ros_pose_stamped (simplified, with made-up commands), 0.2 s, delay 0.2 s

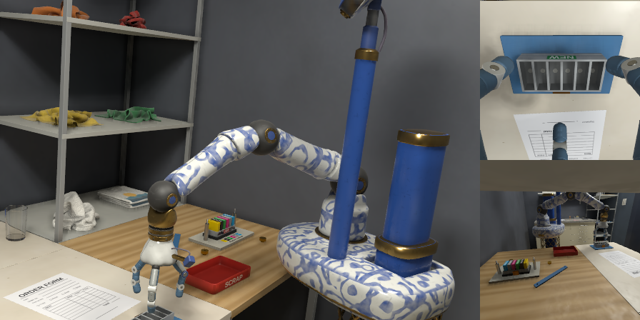R 101 605 102, 0 0 -100, 14 99 0, 103, tips 0 -60 147, 52 30 147, -52 30 147. Base. Camera -920 1199 687, 77 -61 -19, -60 -79 10
pose: {position: {x: 0.1013, y: 0.6047, z: 0.1023}, orientation: {x: -0.072, y: -0.997, z: 0.002, w: 0.001}}
gripper: {position: 0.1034}
thumb: {thumb_x: 0.0000, thumb_y: -0.0600, thumb_z: 0.1468}
index: {index_x: 0.0518, index_y: 0.0295, index_z: 0.1466}
middle: {middle_x: -0.0516, middle_y: 0.0296, middle_z: 0.1468}
base: {forward: 0.0000, left: 0.0000, turn_left: 0.000}

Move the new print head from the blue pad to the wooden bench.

pose: {position: {x: 0.1018, y: 0.6058, z: 0.0957}, orientation: {x: -0.072, y: -0.997, z: 0.000, w: 0.002}}
gripper: {position: 0.1042}
thumb: {thumb_x: 0.0000, thumb_y: -0.0601, thumb_z: 0.1468}
index: {index_x: 0.0523, index_y: 0.0296, index_z: 0.1466}
middle: {middle_x: -0.0523, middle_y: 0.0298, middle_z: 0.1468}
